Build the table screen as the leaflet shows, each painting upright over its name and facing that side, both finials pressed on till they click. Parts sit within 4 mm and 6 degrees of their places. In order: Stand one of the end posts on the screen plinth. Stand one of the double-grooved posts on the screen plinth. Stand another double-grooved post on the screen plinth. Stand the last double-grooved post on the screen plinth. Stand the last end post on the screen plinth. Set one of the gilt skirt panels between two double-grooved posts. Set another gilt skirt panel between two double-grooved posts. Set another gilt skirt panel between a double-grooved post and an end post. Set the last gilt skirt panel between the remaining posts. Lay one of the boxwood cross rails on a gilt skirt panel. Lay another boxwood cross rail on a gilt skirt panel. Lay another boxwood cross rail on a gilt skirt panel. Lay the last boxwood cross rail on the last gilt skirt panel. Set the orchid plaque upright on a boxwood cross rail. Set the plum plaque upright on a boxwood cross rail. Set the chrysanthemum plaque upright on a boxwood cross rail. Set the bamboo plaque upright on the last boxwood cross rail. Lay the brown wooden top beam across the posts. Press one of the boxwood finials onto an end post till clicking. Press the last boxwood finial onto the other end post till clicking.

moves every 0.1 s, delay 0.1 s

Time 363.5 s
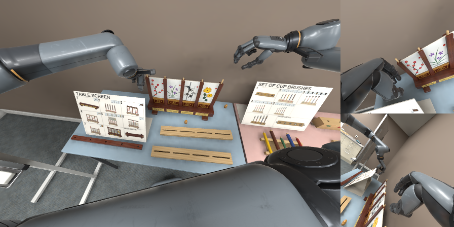C555 R575566363454588514417452528031t517523624i526570624m506570624r487540567e618521268 L461596363498600503512503401020t516472624i525436624m506435625r487460567e395533283 E488555

L488509477500504500500t500511500i501489500m500489500
L482514469499505499500
L477521465499506499500
L475526465499507500500i500498500
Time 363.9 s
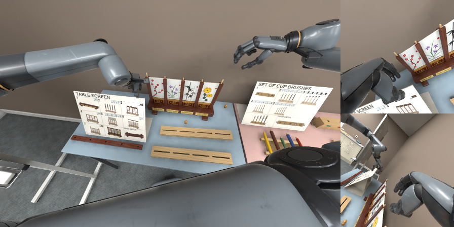C555 R575566363454588514417452528031t517523624i526570624m506570624r487540567e618521268 L455601352498600503506503400040t516481624i526425624m506425625r487460567e385533272 E488555

L473529467499507500500
L472531470499506499500
L469532474499504499500
L467533477499503500500
